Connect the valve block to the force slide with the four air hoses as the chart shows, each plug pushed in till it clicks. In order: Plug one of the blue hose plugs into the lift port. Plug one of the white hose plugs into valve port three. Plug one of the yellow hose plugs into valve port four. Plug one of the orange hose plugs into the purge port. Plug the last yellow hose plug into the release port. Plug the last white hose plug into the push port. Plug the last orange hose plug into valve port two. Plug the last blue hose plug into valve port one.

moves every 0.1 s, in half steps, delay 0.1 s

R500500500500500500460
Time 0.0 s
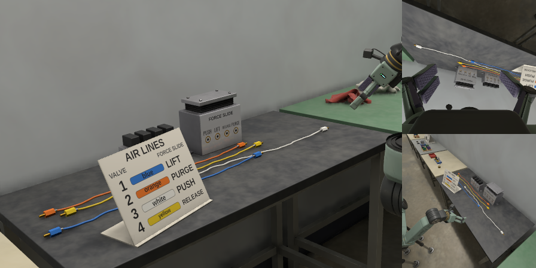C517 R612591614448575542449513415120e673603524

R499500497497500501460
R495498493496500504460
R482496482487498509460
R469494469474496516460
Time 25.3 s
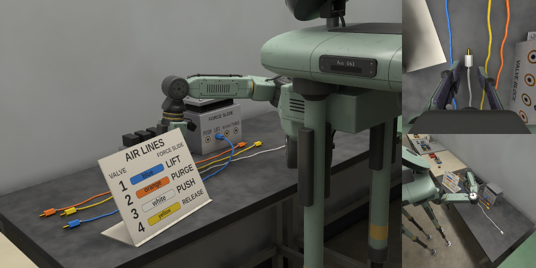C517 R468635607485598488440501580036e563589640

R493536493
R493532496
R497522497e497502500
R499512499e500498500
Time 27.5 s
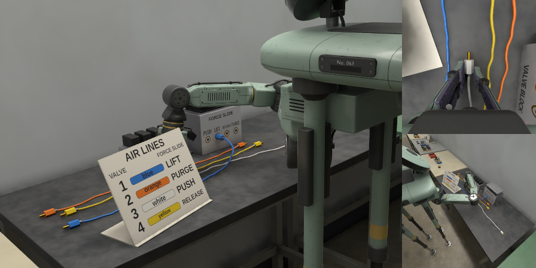C517 R468639607482597487440500580018e564592640

R508448512486522519500
R506448514486530525500e562512494
R505452512486536528500e570510490
R504454514487540529500
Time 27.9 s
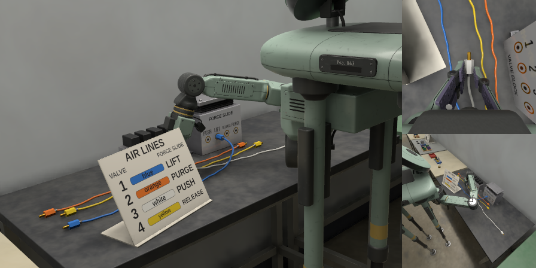C517 R469627610461590483459499591018e579594639

R505456515489542530500
R507462517493544526500
R509472516495548520500
R509484516498550511500e537470485
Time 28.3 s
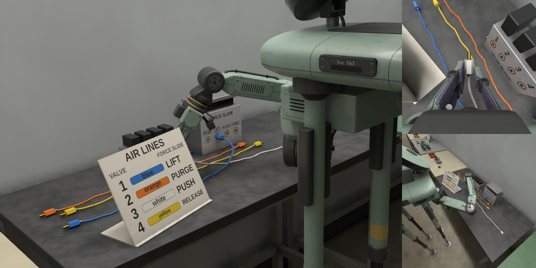C517 R471619613441580495492500600018e591596636

R511492518500550506500e523454486
R512498516500552500500e508442488
R514504518500550494500
R512508519496550486500
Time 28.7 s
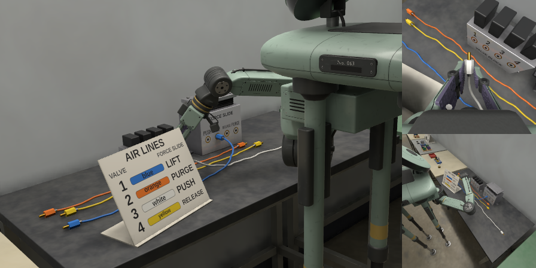C517 R473618617442580518529500596018e593584633

R510512519490546481500
R508514518486544477500
R508516518483544474500e442448499
R505518518483540474500e441468503
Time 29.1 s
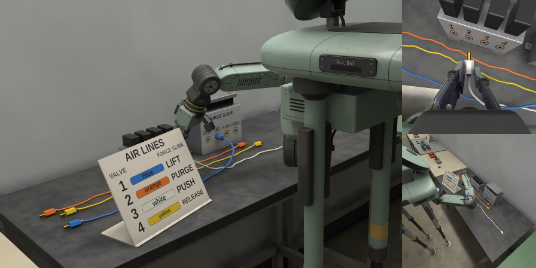C517 R475621621464590525559501581018e583573633

R503518521482538476500e441506515
R498522520480528480500e448522516
R493524520483520483500e458514511
R488522519489512488500
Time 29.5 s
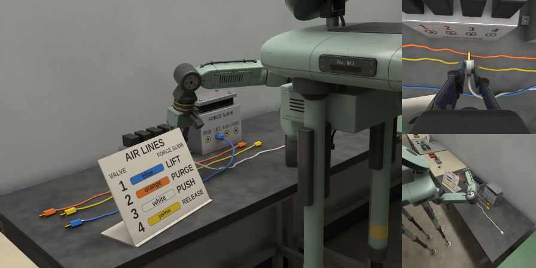C517 R475626625484597518575500566018e572575636

R488520516491506492500
R491514510
R495506506497500497500
hold
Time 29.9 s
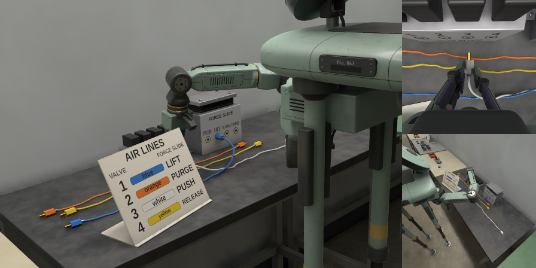C517 R473629628488598514577500564018e568577637

R500500500
hold
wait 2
R497500503
R495502506
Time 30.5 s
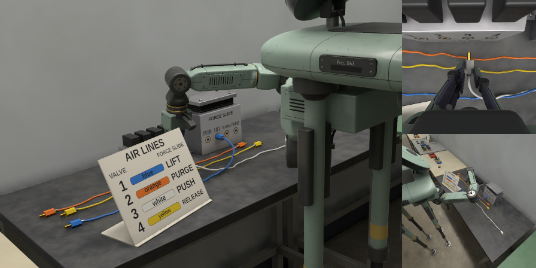C517 R473629628489598514577500564018e568577637

R489504512
R483506517
R481506518500498503500
R485504516
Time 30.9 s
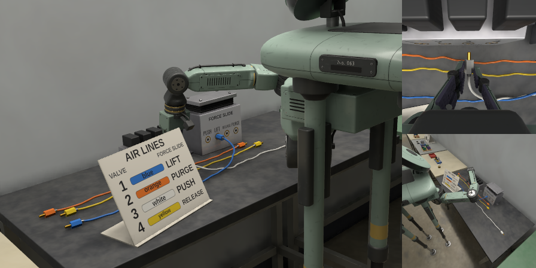C517 R470630631489598514577500564018e566578637

R488500516
R487500515
R487500515
R487500518e489492498
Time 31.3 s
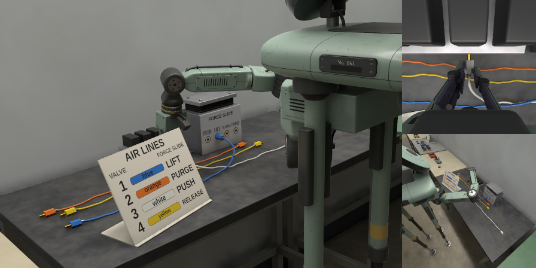C517 R468630634487598514576501565018e564579638

R486500519e489494498
R484500518501502501500
R484500518
R488502516
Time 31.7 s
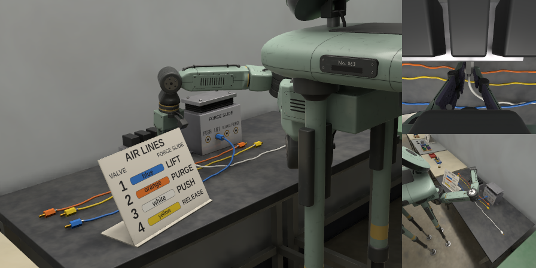C517 R466630636489599513577500564017e562579637

R490502515
hold
R495502506
R500502500
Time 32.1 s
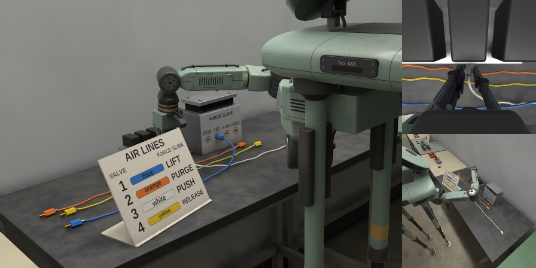C517 R466630636489599512577500564017e562579637

R501502499
hold
hold
hold
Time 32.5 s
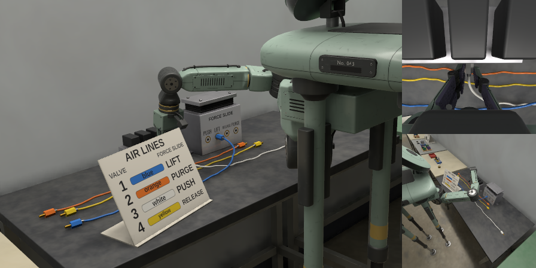C517 R466630636487598514577501564017e563579638

R500502500500500500518
hold
hold
R500500500
hold
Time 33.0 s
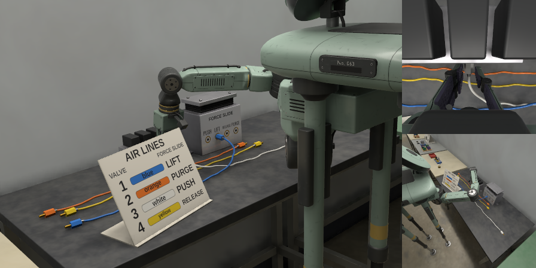C517 R466630636487598514577501564033e563579638

hold
hold
R500496500501498501500
R498490496504496504500
R496474483510492509500
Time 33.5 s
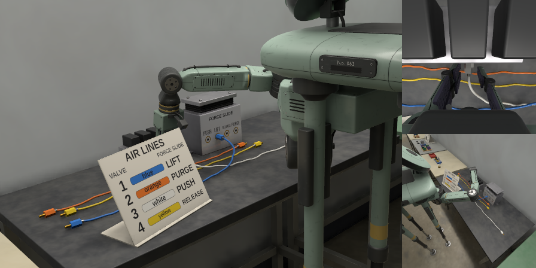C517 R466630636487598514576501565035e563579637

R491458471516486515500
R486442453521476519500e519470490
R478430437521468521500e519470490
R475422426518466524500e511476491
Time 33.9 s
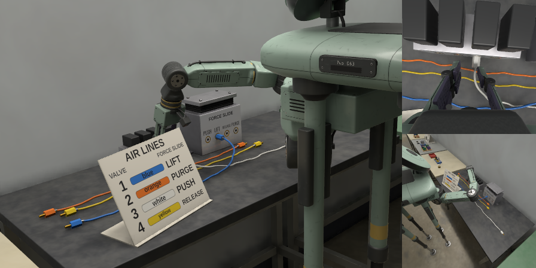C517 R463620628473593524567500575035e567573636

R470420420517462526500e508484494
R466426418514460526500e500494497
R461434417511458523500e489502501
R450454421508456518500e471512506
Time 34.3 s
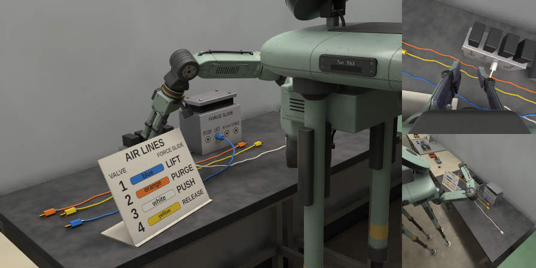C517 R457603611449583524543500590035e567571635

R438472423504452514500e452520508
R428492428500450508500e437532511
R421504429499448504500e424534507
R421516432500448497500e414532501
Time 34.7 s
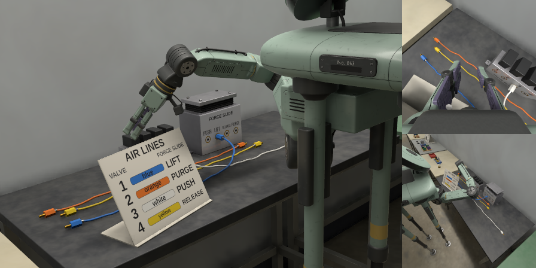C517 R443598594437577505508500600035e554576636

R424524438501452493500e408528492
R429538445502456486500e400524483
R432552450506458476500e389516471
R435564458511460470500e389508460
